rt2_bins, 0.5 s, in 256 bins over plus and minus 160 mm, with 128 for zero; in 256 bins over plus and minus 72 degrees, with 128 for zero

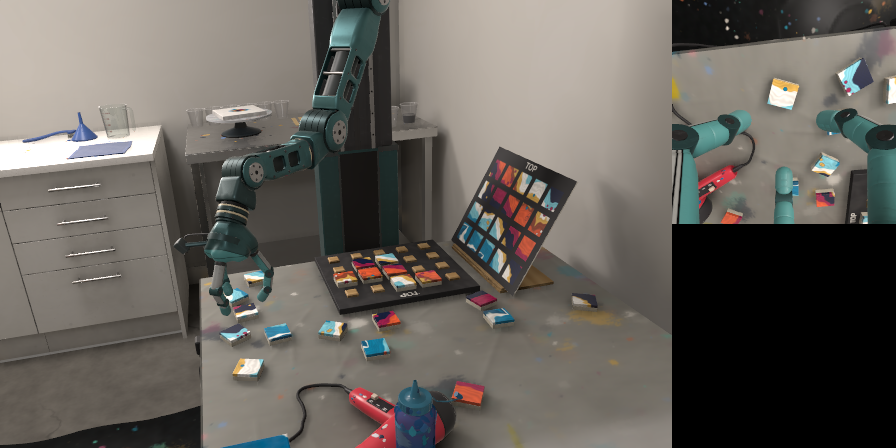R 461 -361 179, 0 0 -100, -84 55 0, 70, tips 0 -44 152, 37 22 152, -38 22 152. Base. Camera 1448 -313 705, -92 14 -37, 18 98 -6

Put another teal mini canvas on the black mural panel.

0 128 128 85 128 128 128 132 128 128 128 128 128 128 128 128 128 128 128 128
